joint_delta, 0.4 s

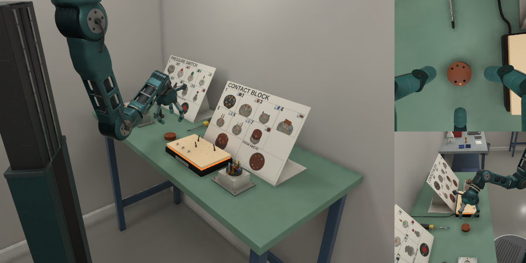R joints -53 6 111 22 -67 147, 312 377 114, 15 24 -96, -8 -96 -25, 70, tips 0 -44 152, 38 22 153, -38 22 153. Torso joints 811. Base. Camera 288 -900 650, 10 90 -43, 99 -11 -1

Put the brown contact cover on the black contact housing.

R471599358462412561501t500500501i500500500m500500500 B500500500
